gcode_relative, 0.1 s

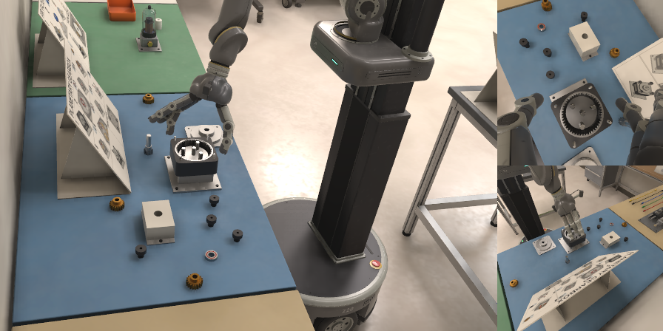R 581 137 152, 35 32 -88, 79 -61 9, 133, tips 0 -79 176, 30 125 157, 0 77 178, -30 121 160. Base. Camera 1038 1364 1044, -37 -72 -59, -92 37 12

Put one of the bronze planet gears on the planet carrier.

G91 G1 X2.7 Y9.6 Z-1.2 A-0.8 B-0.5 C-1.3 S115.2
M100 (thumb) 0.0 1.7 -0.2
M100 (middle) 0.0 -2.9 -0.2
